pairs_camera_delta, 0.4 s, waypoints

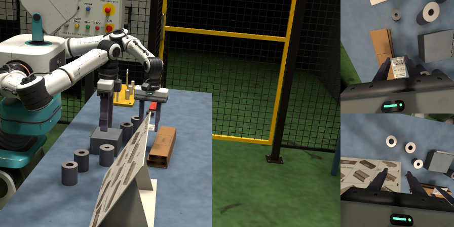R -221 35 1624, -8 94 34, 7 -34 94, 70. L -87 56 1891, -9 93 35, -99 -12 9, 50. Base. Camera 825, 8 -94 -34

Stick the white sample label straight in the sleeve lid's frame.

R: position x=+0 y=+0 z=+0 | L: position x=+29 y=+10 z=-2 rotation rx=+0.0 ry=+0.1 rz=+0.0 grip=-1
